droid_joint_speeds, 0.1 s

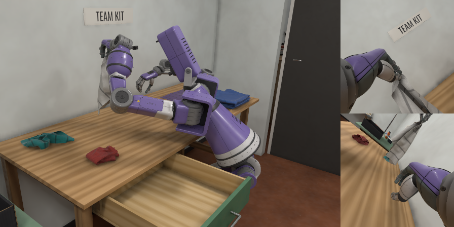R joints 136 94 -79 124 111 -53 -21, 459 -275 972, 31 13 -94, 62 72 30, 31, tips 15 24 124, 21 70 125, 4 70 125, -12 70 122. L joints 134 23 -44 95 64 -73 28, 582 -28 1218, 47 -40 -79, -60 51 -62, 0, tips 14 -40 125, 21 -53 127, 3 -52 126, -13 -47 122. Torso joints 262. Base. Camera -69 1446 1491, 19 -92 -35, -98 -21 3

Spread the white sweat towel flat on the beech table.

[-0.05, -0.02, -0.01, 0.26, -0.13, 0.41, -0.48, 0.67, 0.000, 0.000, 0.000, 0.000, 0.000, 0.000, 0.000, 0.000, 0.000, 0.000, 0.000, 0.000, 0.09, -0.07, -0.08, 0.03, -0.22, -0.10, 0.22, 1.00, 0.000, 0.000, 0.000, 0.000, 0.000, 0.000, 0.000, 0.000, 0.000, 0.000, 0.000, 0.000, 0.000, 0.000, 0.000, 0.00]
